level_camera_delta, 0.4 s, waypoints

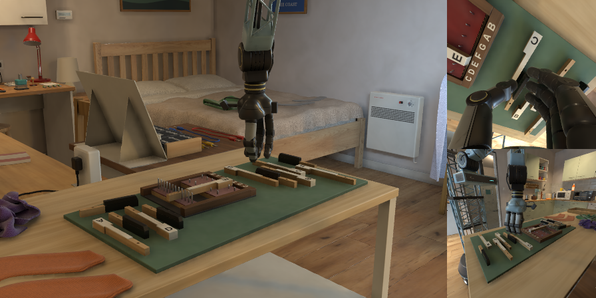R 91 381 1405, 2 100 5, 33 -5 94, 16, tips 0 -21 176, 30 19 178, 0 19 178, -30 19 178. Camera 473, 0 26 97, 100 0 0

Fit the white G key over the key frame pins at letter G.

R570525575500554500499t500500500i500500500m500500500r500500500
